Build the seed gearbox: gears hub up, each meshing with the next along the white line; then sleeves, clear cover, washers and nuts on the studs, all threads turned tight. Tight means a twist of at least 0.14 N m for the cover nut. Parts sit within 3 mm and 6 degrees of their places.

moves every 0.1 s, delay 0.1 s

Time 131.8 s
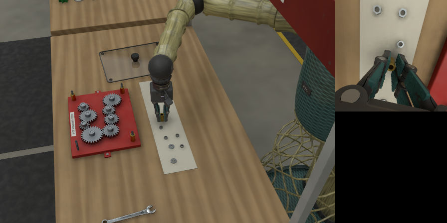C545 R495760509500600500400500492013e529704625

R499486499e499496499
R496473498e498492498
R491463495e495485493
R479462488e490484483
R467469482
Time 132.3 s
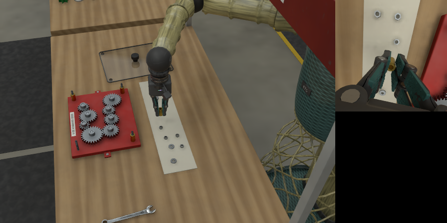C545 R494751509500600499400500492013e528700624

R458482477
R454492474
R453499474
R452500474
R452501474
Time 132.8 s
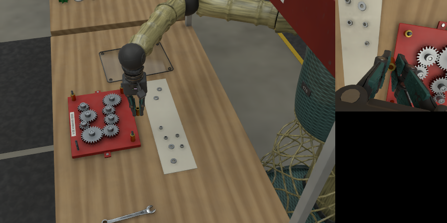C545 R471740496502600500400502492013e520694606

R452501474
R452501474
R452500474
R452501473e493504447
R453501474e496504442
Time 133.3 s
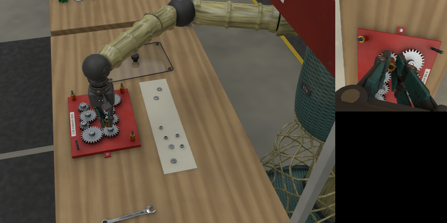C545 R444740482502600500400502492013e514691580

R456504476e499499441
R460503478
R472504484
R484505491
R493504498
